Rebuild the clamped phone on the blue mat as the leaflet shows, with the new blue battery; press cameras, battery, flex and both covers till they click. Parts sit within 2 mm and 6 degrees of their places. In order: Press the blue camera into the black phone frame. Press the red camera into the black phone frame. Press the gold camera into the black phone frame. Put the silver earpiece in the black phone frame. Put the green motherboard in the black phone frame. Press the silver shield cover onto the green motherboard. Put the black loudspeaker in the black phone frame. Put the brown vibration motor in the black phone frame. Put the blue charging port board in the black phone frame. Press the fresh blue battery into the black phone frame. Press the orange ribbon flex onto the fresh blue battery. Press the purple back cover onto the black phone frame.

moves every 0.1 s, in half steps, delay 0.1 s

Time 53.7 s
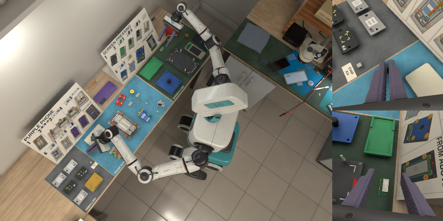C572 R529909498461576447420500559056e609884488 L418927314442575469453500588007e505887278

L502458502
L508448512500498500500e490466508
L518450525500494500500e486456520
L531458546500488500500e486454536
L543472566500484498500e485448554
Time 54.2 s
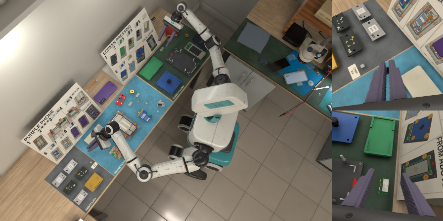C572 R529909498461576447420500559056e609884488 L421915320443575467449499586007e503878282

L555488582498480498500e488452571
Re502498500 L563496592498478500500e491458588
L565500596500476500500e500460595
L565500596500476498500e509458601
L565500596500478498500e518456609
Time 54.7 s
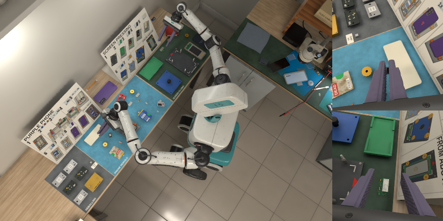C572 R529909498461576447420500559056e609884488 L438913345452575455432500574007e501866307

L565500594500478500500e528462610
L558504587502480500500e535468605
L550510574502482500500
L536516553502488500500
L523520534500494500500
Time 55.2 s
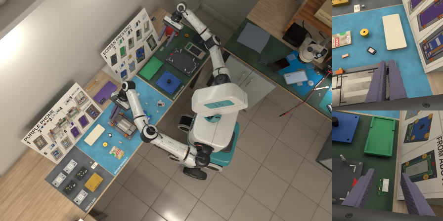C572 R529910499461576447420500559056e609884488 L453915367460575447420500560007e509861333

L509518516
L501514504
L500508500
L500502500
hold
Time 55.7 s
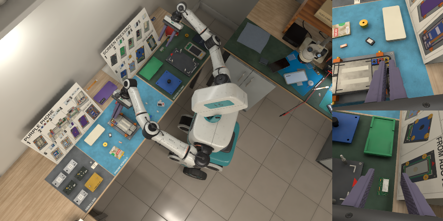C572 R529909498461576447420500559056e609884488 L454918369460575447420500560007e511863336

hold
L500506500
L500512500
L498512498
L500510500
L500508500502498500500
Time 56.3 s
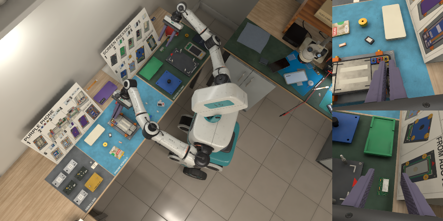C572 R529909498461576447420500559056e609884488 L454920368460575447420500560007e510864336

hold
L500502500
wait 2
L500502500500500498510
L500502500500500498506
hold
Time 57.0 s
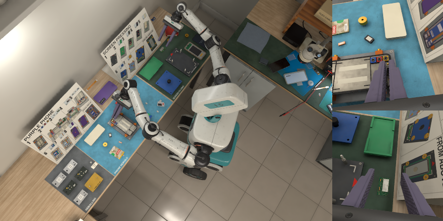C572 R529909498461576447420500559056e609884488 L454921369461575447419500559008e511864336

hold
hold
hold
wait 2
R500522502500500500468
R501544504
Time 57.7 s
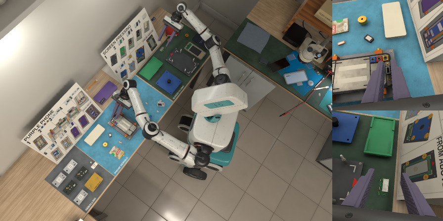C572 R529911499461576447420500559056e609885488 L454921369461576447419500559014e510864336

R501552504500498500500
R501550504
R502540502
R502528502
R500520500
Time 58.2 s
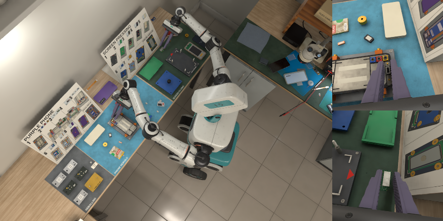C572 R530923500462575447419500559024e611888487 L454921369461576447419500559014e510864336

R500518500
R500516500
R500514500
hold
hold
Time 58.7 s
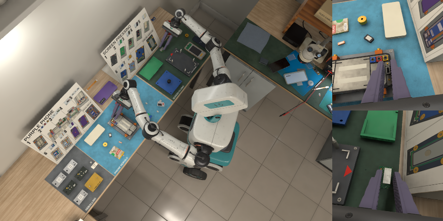C572 R530927500461575447419500559024e611889487 L454921369461576448419500559014e510864336

R500502500500500500484
hold
hold
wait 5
R500474500 L500488498
R498448498 L502476498498502500540
